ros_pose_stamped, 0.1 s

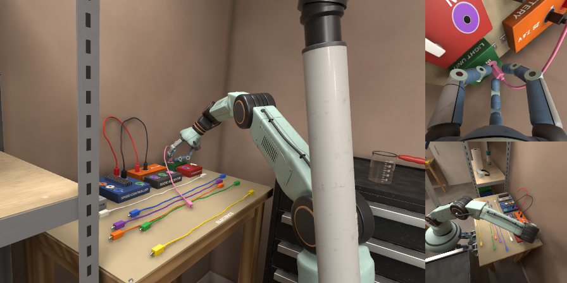R 648 -303 58, 54 32 -78, 67 39 63, 23, tips 0 -18 146, 18 10 146, -18 9 146. Base. Camera -112 595 356, 53 -83 -19, -83 -55 8
pose: {position: {x: 0.6478, y: -0.3025, z: 0.0582}, orientation: {x: 0.469, y: 0.818, z: 0.291, w: 0.162}}
gripper: {position: 0.0233}
thumb: {thumb_x: 0.0000, thumb_y: -0.0178, thumb_z: 0.1456}
index: {index_x: 0.0181, index_y: 0.0100, index_z: 0.1463}
middle: {middle_x: -0.0184, middle_y: 0.0091, middle_z: 0.1464}
base: {forward: 0.0000, left: 0.0000, turn_left: 0.000}

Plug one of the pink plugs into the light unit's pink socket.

pose: {position: {x: 0.6488, y: -0.3006, z: 0.0636}, orientation: {x: 0.477, y: 0.831, z: 0.237, w: 0.161}}
gripper: {position: 0.0248}
thumb: {thumb_x: 0.0000, thumb_y: -0.0196, thumb_z: 0.1462}
index: {index_x: 0.0187, index_y: 0.0100, index_z: 0.1464}
middle: {middle_x: -0.0176, middle_y: 0.0096, middle_z: 0.1467}
base: {forward: -0.0001, left: 0.0001, turn_left: 0.000}
